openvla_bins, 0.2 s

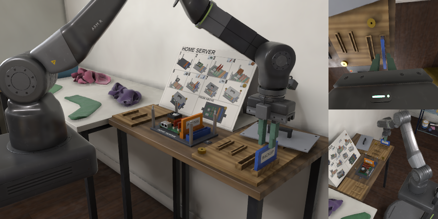R 276 86 816, 2 94 33, 67 23 -71, 19. Base. Camera 446, -2 -95 -32

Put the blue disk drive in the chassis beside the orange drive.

128 138 132 127 128 128 33 128 128 128
